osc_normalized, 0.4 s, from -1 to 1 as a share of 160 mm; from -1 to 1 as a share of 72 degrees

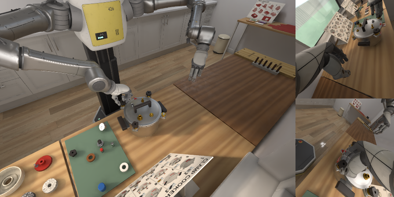R 472 -127 159, -1 -2 -100, -1 100 -2, 25, tips 15 30 134, 26 71 135, 7 70 134, -11 44 66. L 603 271 232, 0 0 -100, -57 82 0, 32, tips 15 -27 135, 26 -74 136, 7 -75 136, -11 -43 71. Base. Camera 956 -342 703, -55 44 -71, 61 79 2

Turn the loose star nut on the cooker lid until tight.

[-0.004, -0.004, 0.001, 0.005, -0.004, -0.341, 0.80, -0.014, -0.130, 0.047, 0.012, 0.065, 0.023, 0.002, 0.048, 0.022, 0.000, 0.001, -0.008, 0.001, -0.005, 0.001, 0.000, 0.000, 0.000, 0.39, 0.000, 0.000, 0.000, 0.000, 0.000, 0.000, 0.000, 0.000, 0.000, 0.000, 0.000, 0.000, 0.000, 0.000, 0.000]
